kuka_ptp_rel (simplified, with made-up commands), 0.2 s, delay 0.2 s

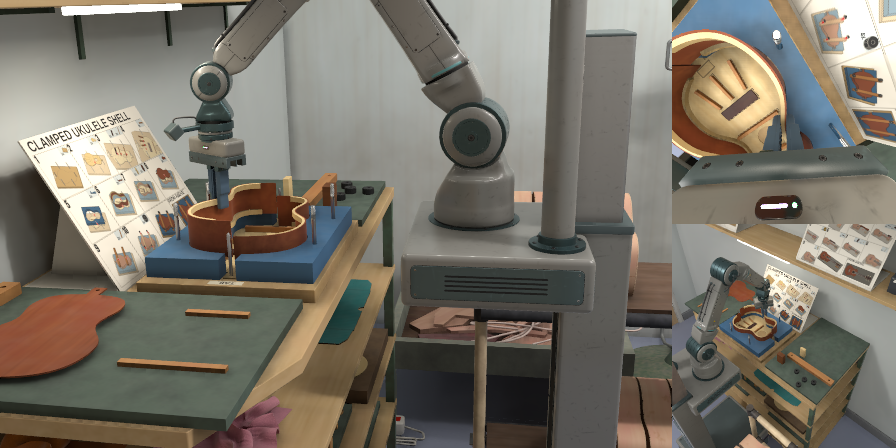R joints 5 26 13 110 -8 44 135, 530 49 991, 1 0 -100, 85 -52 1, 6. Torso joints 564. Base. Camera 33 1357 1346, 20 -94 -28, -98 -20 -4

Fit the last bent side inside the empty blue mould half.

PTP_REL {A1 -0.36, A2 1.07, A3 -0.39, A4 0.45, A5 -0.31, A6 -1.54, A7 0.29}
GRIP(0.2)
